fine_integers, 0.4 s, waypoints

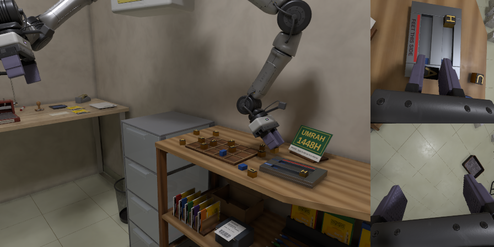R 517 -32 1203, 0 35 -94, 72 65 24, 94. L -28 521 948, 20 68 -70, 96 -28 0, 25. Camera 889 738 1260, -81 -53 -26, -55 84 0
51711,-3234,120273,-11588,-27285,-4936,9400,-2825,52073,94843,-20305,-15224,-8497,2497

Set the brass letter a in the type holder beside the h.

51732,-3238,120270,-11602,-27280,-4933,9400,2369,59333,94464,-19844,-15667,-8303,21
